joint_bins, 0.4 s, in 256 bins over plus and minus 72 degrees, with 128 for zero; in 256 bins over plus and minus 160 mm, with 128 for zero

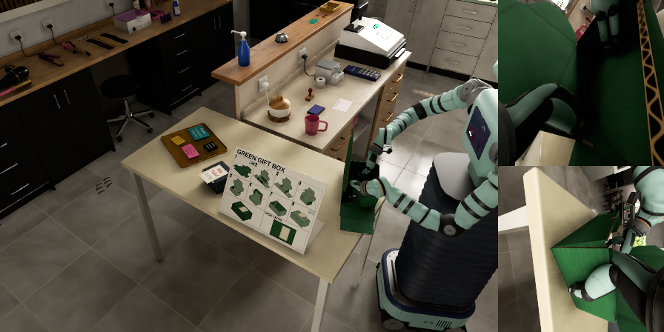R joints 29 41 -49 105 55 -55 -26, 453 -110 880, 53 -11 -84, 8 99 -7, 8, tips 13 26 104, 18 45 103, 4 48 103. L joints 23 12 -24 89 46 -61 -6, 508 51 878, 26 -7 -96, -63 74 -22, 0, tips 11 -35 102, 19 -44 105, 3 -44 104. Torso joints 342. Base. Camera 728 1325 2113, 14 -74 -65, -99 -16 -2

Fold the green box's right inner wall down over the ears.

128 128 128 128 128 128 128 0 128 128 128 128 128 128 128 128 128 131 133 124 129 139 124 120 0 128 128 128 128 128 128 128 128 128 128 128 128 128
